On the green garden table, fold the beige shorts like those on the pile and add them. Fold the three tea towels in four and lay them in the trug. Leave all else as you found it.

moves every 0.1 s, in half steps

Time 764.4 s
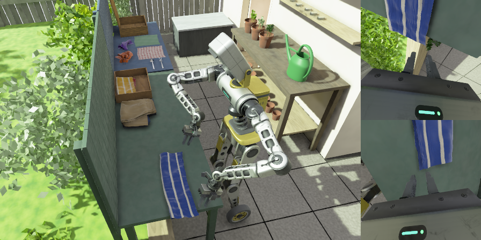C541 R498809538461590480411458483026e482728602 L516809426463589473589543518041e599726427

R498484505 L500490496512490501500
R499472507503500496500 L500484491520484499500
R498464510 L500478491526480498500
R499462512504498495500 L499476489529478499500
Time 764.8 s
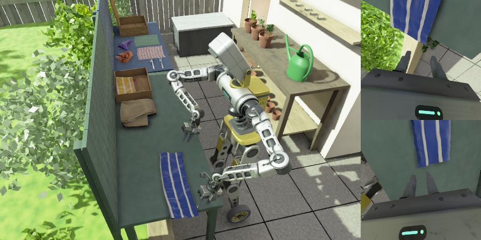C541 R497804539463591481410459482026e482723604 L516806425466592482586539533050e600725427

R499464512504498495500 L497476490529478499500
R497464513503498496500 L498478492529478499500
R497464513503500496500 L498480492529478499500
R497464513504500495500e500464518 L496482493529478499500
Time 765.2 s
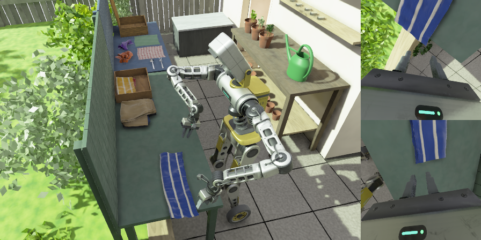C541 R497796542466592483409463480026e482717608 L516801423468595496579529554050e601723427

R496464513504498495500e503466519 L495482491529478499500
R496466513503498496500e503468523 L495484494529478499500
R497466515503500496500 L493486495527478500530
R497468515504500495500 L493490495527478500500
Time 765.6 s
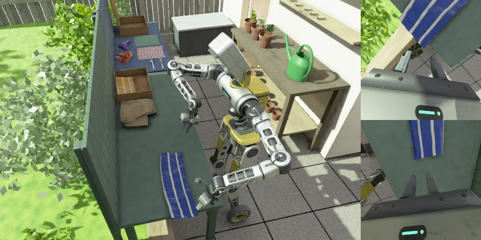C541 R496788545469594485409466478026e482710613 L514798421468594511569515571052e600723427

R497470515504498495500 L493492495529478499500
R495470516503498496500 L494494496529478499500
R495468516503500496500 L494492496529478499500
R493468517503500496500 L493492495529478499500
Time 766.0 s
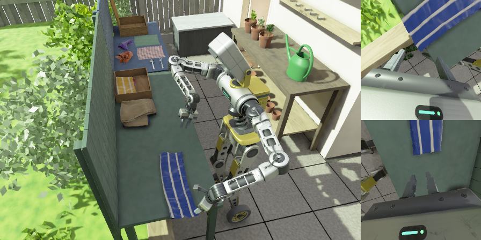C541 R495781548472595487408469477026e484706618 L513796420466590525556498583080e597724427

R493470517 L490494494528478501500
R490470516503498496500 L491494496527478500500
R491472518 L491494496529478499500
R489472519503500496500 L488494495529478499500
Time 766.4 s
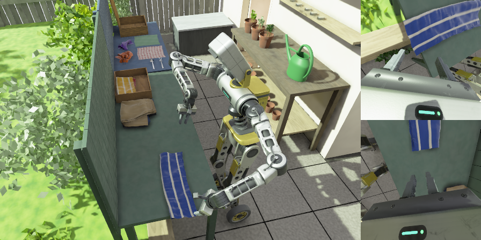C541 R494775552474596488407472475026e486702624 L511794419461584538541479589080e595726427

R489472519503500496500 L490494494529478499500
R487470518503500496500 L490492494527478500500
R488472520504498498500 L488492495527478500500
R488472520504498498500 L488494495529478499500
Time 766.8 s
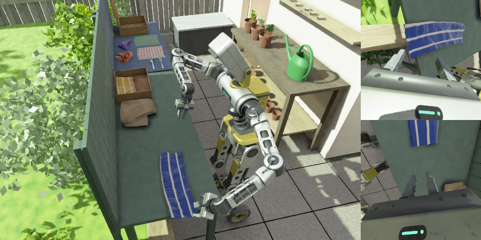C541 R491768556477597490407475474026e488699630 L509793418454575547526460588080e592728427

R488474520503500496500 L488494495529478499500
R486474521503500496500 L488494495527478500500
R485474523503500496500 L488494495527478500500
R485474523503498496500e516488526 L486494494529478499500
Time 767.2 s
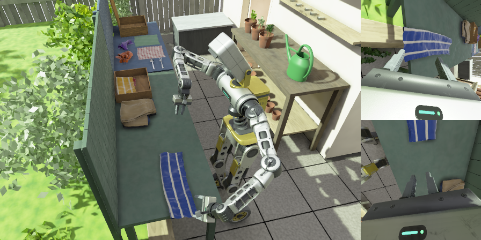C541 R488763561479597492406478473026e491698636 L506792416446564554512442581080e590730427

R484476522503498496500 L486494494529478499500
R484478522503500496500 L486496494529478499500
R483476524504500498500 L486496494527478500500
R483476524504498498500 L486496494527478500500
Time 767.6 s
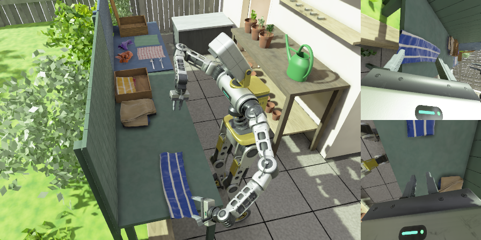C541 R485757566481598494406480472026e494696641 L503790415437553557499426567080e588733427

R485478523503498496500 L487494496527478500500e502520504
R485482519503500496500 L487496497522482500500e502520504
R489488514 L491498496515488499500e503514505
R495494507 L495498496509494500500
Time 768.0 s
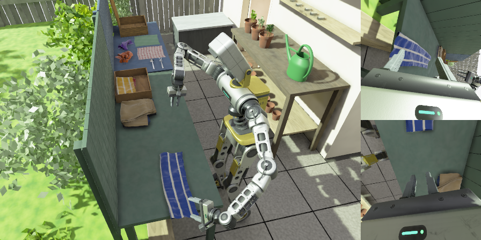C541 R482753570484599495406483471026e496696644 L500790414430544556490416554080e588737428

hold
hold
hold
R500504500 L498504501
R500514500e500510500 L498512501e502510499
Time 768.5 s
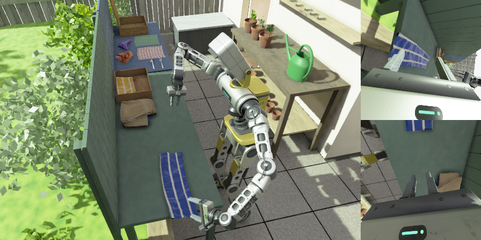C541 R482753570483599495406483471026e496696645 L500790414429543556490415552080e587738428

R500526500e500524500 L501526502e504524498
R500536500e500538500 L500538500e504536500
R500546500e500546500 L500548500e500544500
R500556500e497550499 L500556500e496552502
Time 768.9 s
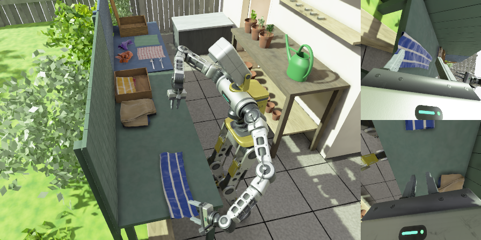C541 R482761570484599495406483471026e496704645 L500798414429543556490415552080e587745428

R500552500e497546499 L500550500e498548501
R500546500e500544500 L500546500e500544500
R500542500e500544500 L500542500e502542499
R500544500e500546500 L500546500e502544499
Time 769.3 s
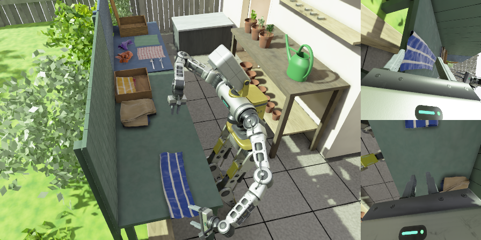C541 R482772570484599495406483471026e496714645 L500808414429543556490415552080e587755428

R500544500e500544500 L500544500e502544499
R500546500e500546500 L500546500e500546500
R500544500e500546500 L499544498e502546499
R500546500e500546500 L500546500e500546500
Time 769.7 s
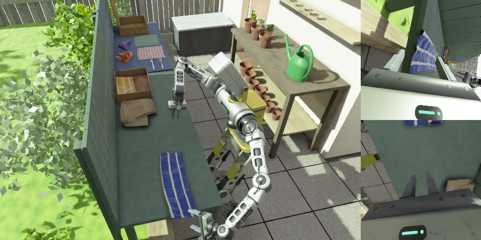C541 R482782570484599495406483471026e496724645 L500818414429543556490415552080e587765428

R500546500e500544500 L500546500e502544499
R500540500e500542500 L500538500e504542500
R500528500e502536499 L500526500e508534498
R500514500e502520499 L500514500
